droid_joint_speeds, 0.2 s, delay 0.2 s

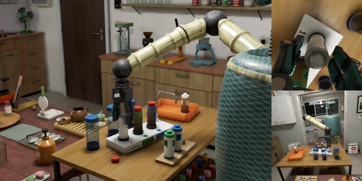R joints 115 16 60 99 112 66 -36, 715 73 1038, 0 0 -100, 95 30 0, 61. Torso joints 711. Base. Camera -454 936 1616, 74 -60 -29, -63 -78 -1

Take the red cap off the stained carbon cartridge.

[0.15, 0.11, 0.10, -0.01, 0.14, 0.19, -0.11, 0.53, -0.001, 0.000, 0.000, 0.00]
